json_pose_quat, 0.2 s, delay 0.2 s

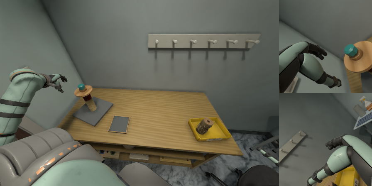R 428 -271 309, 68 72 11, 73 -68 -4, 81, tips 13 -10 103, 18 89 104, 3 90 105. L 202 683 346, 18 29 -94, -70 -63 -33, 66, tips 13 1 105, 18 -79 106, 3 -78 105. Base. Head 33 40. Camera 81 48 679, 62 42 -67, 54 -84 -2
{"right": {"position": [0.428, -0.271, 0.309], "rotation": [0.309, -0.617, -0.251, -0.679], "gripper": 0.081, "thumb": [0.013, -0.010, 0.103], "index": [0.018, 0.089, 0.104], "middle": [0.003, 0.090, 0.105]}, "left": {"position": [0.202, 0.683, 0.346], "rotation": [0.172, -0.903, 0.393, -0.023], "gripper": 0.066, "thumb": [0.013, 0.001, 0.105], "index": [0.018, -0.079, 0.106], "middle": [0.003, -0.078, 0.105]}, "base": [0.000, 0.000, 0.000], "head": [0.577, 0.699]}

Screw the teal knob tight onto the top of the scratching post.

{"done": true}
